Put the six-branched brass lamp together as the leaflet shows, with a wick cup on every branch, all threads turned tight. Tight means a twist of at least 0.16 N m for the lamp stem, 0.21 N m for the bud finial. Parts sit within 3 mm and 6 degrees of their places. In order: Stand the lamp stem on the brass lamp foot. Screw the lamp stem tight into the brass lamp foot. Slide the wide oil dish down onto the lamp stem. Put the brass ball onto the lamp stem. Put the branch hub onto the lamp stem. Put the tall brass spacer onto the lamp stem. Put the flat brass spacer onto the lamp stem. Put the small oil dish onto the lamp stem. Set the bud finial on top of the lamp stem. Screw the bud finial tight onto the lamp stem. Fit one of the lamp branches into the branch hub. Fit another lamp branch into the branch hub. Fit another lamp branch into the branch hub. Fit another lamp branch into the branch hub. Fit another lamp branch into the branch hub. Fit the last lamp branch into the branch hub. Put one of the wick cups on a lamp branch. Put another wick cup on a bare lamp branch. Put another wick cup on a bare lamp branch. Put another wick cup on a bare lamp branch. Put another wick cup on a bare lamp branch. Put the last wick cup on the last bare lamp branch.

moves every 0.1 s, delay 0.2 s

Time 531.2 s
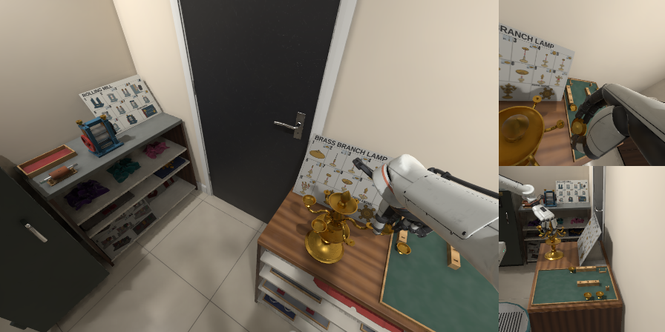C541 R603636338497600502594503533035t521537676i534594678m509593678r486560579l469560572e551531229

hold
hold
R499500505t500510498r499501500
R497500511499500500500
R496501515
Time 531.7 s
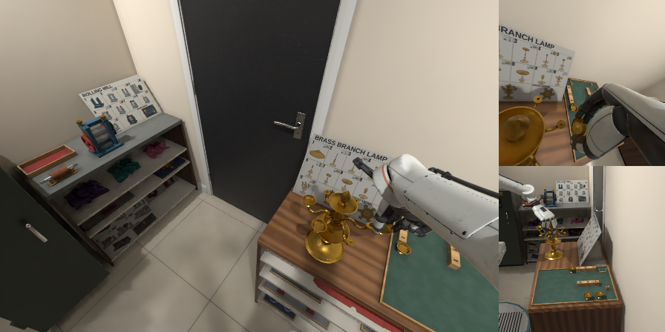C541 R603636338496600502594503533035t521537676i534594678m509593678r486560579l469560572e551531229

R495500516
R496500512499499500500
R498500508
R499500505
R499500502
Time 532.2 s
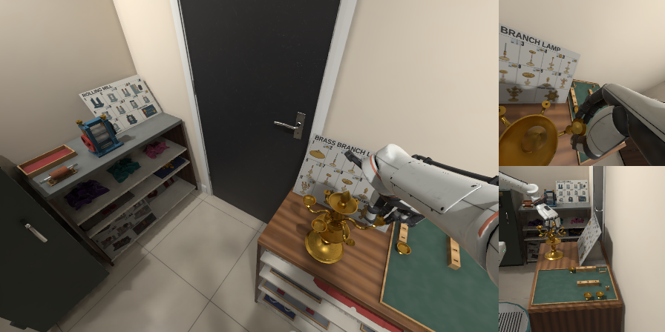C541 R601637345496600500594503533035t521537676i534594678m509593678r485561580l469560572e553531236

R499502500
R500503499
R500503499
R500502499
R500502499
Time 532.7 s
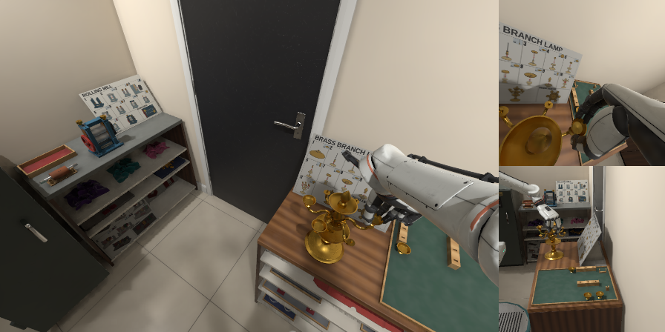C541 R600638347496600500594503534035t521537676i534594678m509593678r485561580l469560572e553531238

R500502499
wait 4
R501499499
hold
hold
hold
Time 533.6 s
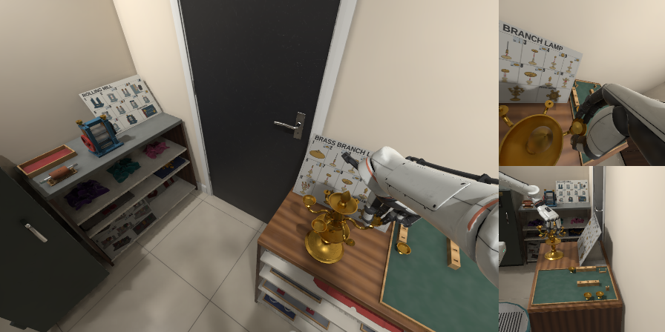C541 R600639347496600500594503534035t521537676i534594678m509593678r485561580l469560572e553532239

R500501499
R500504499t501508499i499496500m500497499
Rt500503500i500499500m500499500
R501501499t500499500i500501500m500501500
R501500498t500499500m500501500
Rt500498500i500502500m500502500
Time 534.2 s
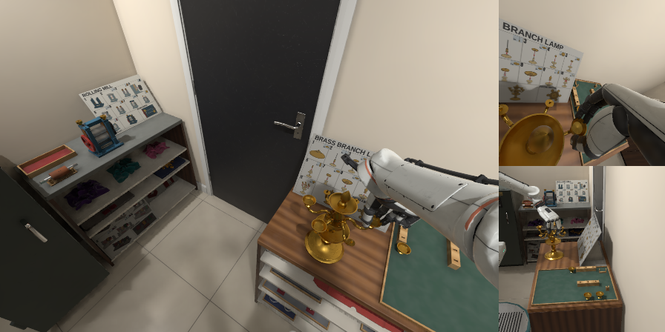C541 R600641347496600500594503534036t521537677i534595678m509594678r485561580l469560572e553532239

Rt500498500i500502500m500503500
Rt500495500i500506500m500507500r500499502l500499502
Rm500507500r500498506
Rr500498505l501498505
Rr500498509l502497508
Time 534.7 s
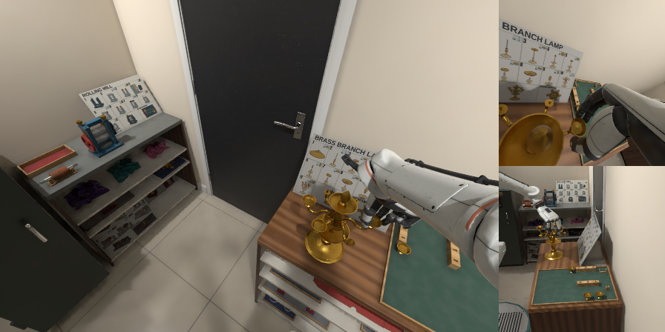C541 R600641346496600500594503534046t521532677i534600678m509600678r486560581l468559573e553532239

R500498499l501499505
R500490500t501500500r500499507l500501504
R502484496500501500500r500500503l500500502
R509485482500503500500r500500502l500500502
R519493471500505500500
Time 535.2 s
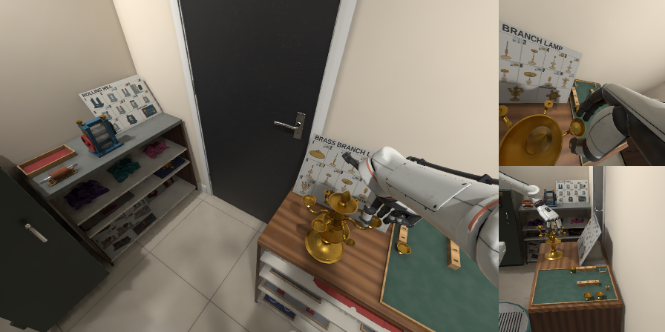C541 R600638346496600500594503533051t521530677i534602678m509603678r486557592l469557581e553532238

R531506472500507500500l501499502
R538518482500510499500l501499501
R540529496499512499500l501499501
R539534508499512499500l501499501
R535536514499512498500
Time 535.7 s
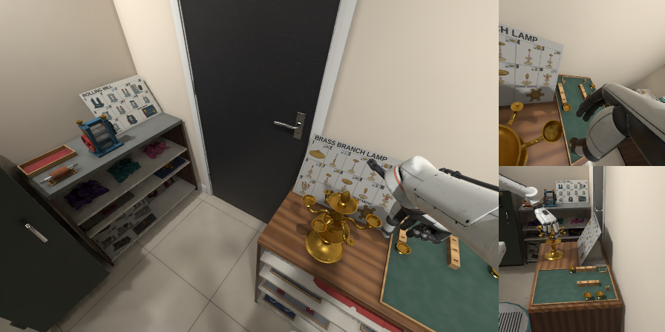C541 R615641336496600501598503521051t521530677i534602678m509603678r486557594l470556584e553531234

R533537517500513497500
R532538518500513497500
R532539517500513498500
R530537515500511498500
R527534512500509498500
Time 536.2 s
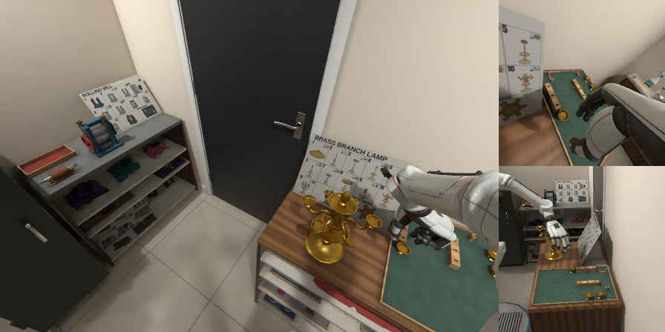C541 R633661344497600500600502497051t521530677i534602678m509603678r486557594l470555585e564537260

R523529509501507498500
R520525506501505498500
R515519503501504498500
R511514502
R507508501
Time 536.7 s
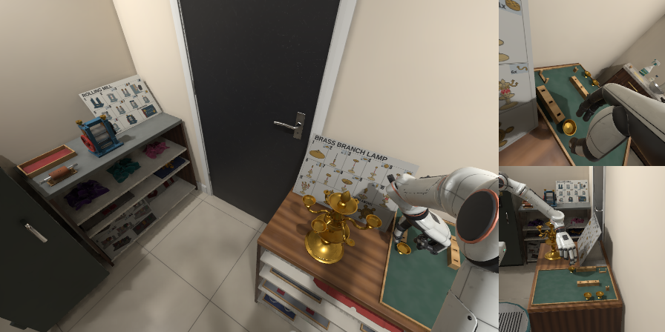C541 R647677349499600499598501483051t521530677i534602678m509603678r486557594l470555585e576548278

hold
hold
hold
R500499499500501500500
hold
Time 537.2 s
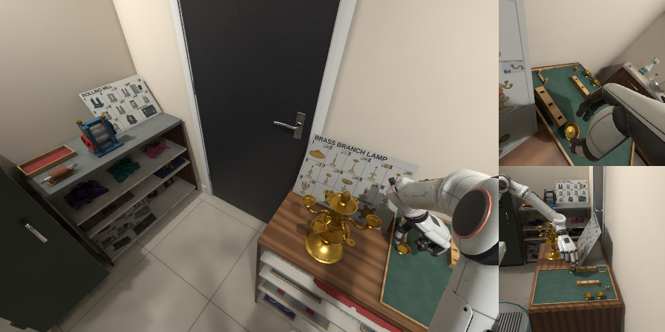C541 R649680350500600500598500482051t521530677i534602678m509603678r486557594l470555585e578551280

R500500499500500500500
hold
R499501499
R499505500
R499510500
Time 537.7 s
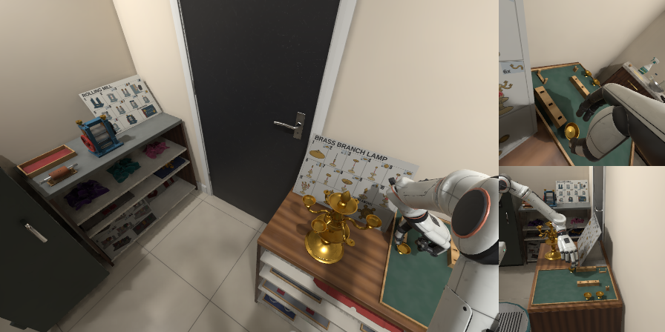C541 R649681350500600500598500481051t521530677i534602678m509603678r486557594l470555585e578551281

R500514500500499500500
R500515499
R500512499
R499509499t500504500i500496500m500496500
R499505499t500506500i500494500m500494500
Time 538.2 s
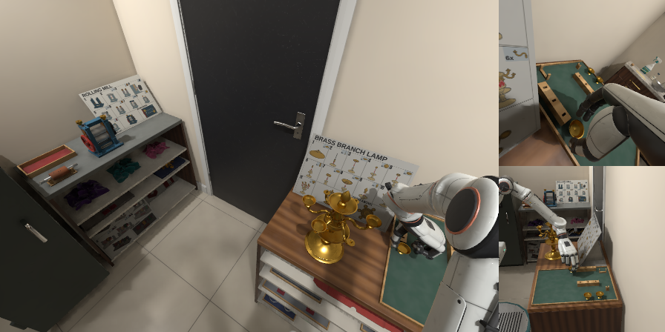C541 R649687350500600500598500482051t521530677i534602678m509603678r486557594l470555585e579554283

R500502499i500494500m500494500
Rt500505500i500494500m500494500
Rt500499500i500494500m500494500
Rt500501500i500499500m500499500
Rt500506499i500498499m500498499r500500499l500500499
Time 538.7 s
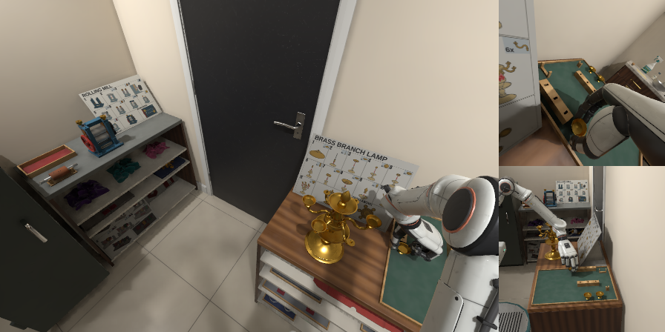C541 R649690350500600500598500482038t522536677i534595679m509595679r486557594l470555585e580555285

Rt501511498i499498499m500498498r500500496l500501497
Rt501513497i499495499m500496498l501501496
Rt501511498m500495498r500500496l501501496
Ri499493498m500494498r500500496l501501496
R499497499r500501496
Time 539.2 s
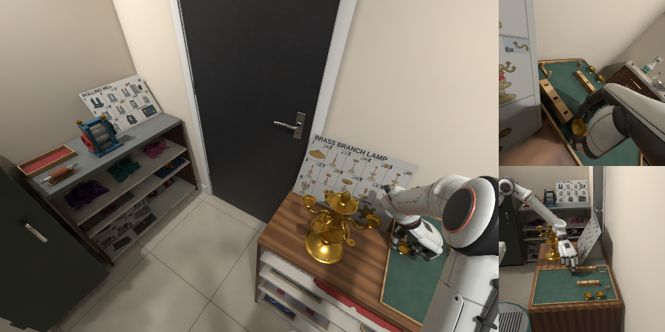C541 R649690350500600500598500482036t522537677i534595678m509595678r486557590l470556581e580555285

R499490498r500501496l500501497
R497481496500501500500t501511498i500495499r500501496l500501497
R492472489500503500500
R484468482500504500500r500501496l500501497
R475466475501505500500
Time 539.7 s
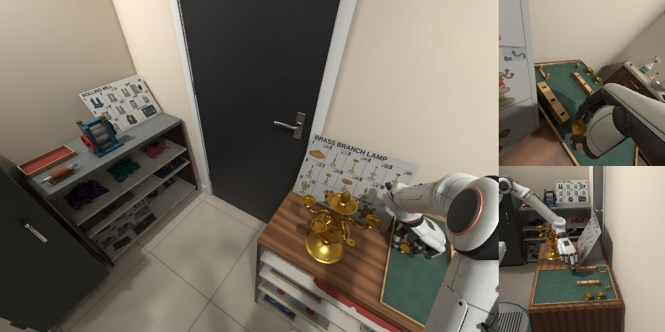C541 R648684349500600500598500481036t522536677i534594678m509594678r486558584l470558576e579553283

R469468470500507501500
R464469470500508501500i499495499r499502498l500501499
R461469472500509501500
R459470473499510501500
R458471476499510502500
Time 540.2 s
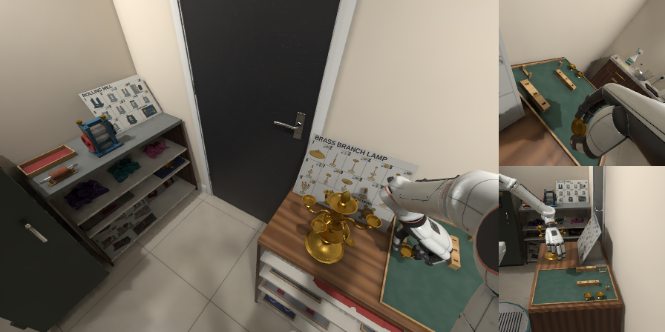C541 R632667335500600502595500469036t522536677i534594678m509594678r486560580l469559573e568540267

R456471479500510502500
R455471481500510502500
R454471484499510502500
R453471487499509502500
R453472491499509502500
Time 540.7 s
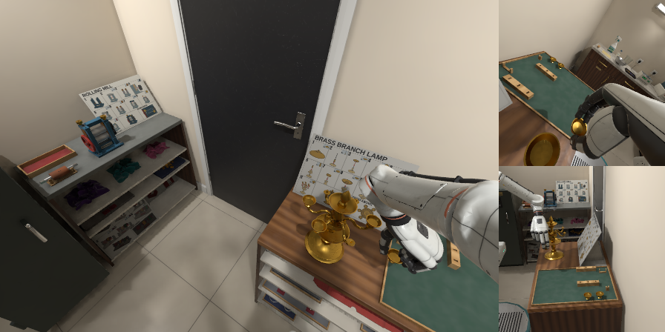C541 R609651324500600504588501452036t522536677i534594678m509594678r486560580l469560573e557533249

R454473494499508502500
R456475498500507502500
R459479501500506502500
R465486505499505502500
R472492508499504502500
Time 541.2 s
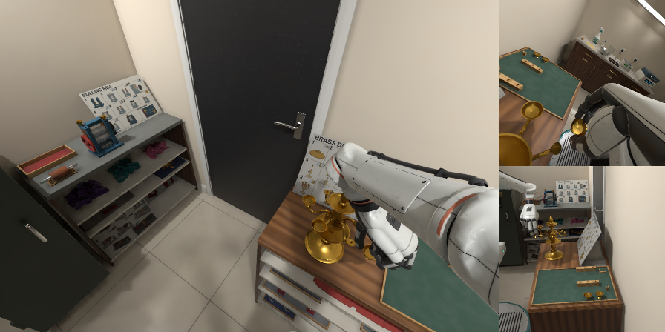C541 R584637320501600505579502439036t522536677i534594678m509594678r486560580l469560573e552532239

R483501509
R493506507500501501500
R498505504
hold
R500500500
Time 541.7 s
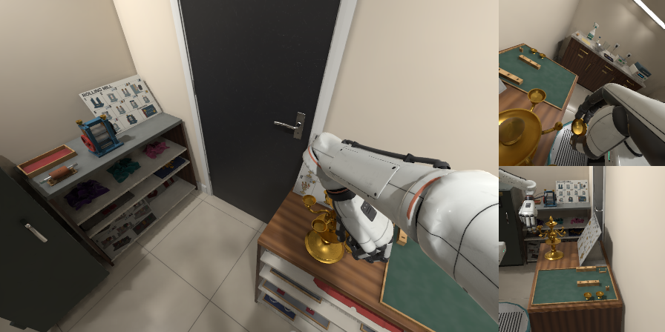C541 R573636324500600504576502435036t522536677i534594678m509594678r486560580l469560573e551532243

R501499500500500501500
R501499499
hold
hold
R501499500
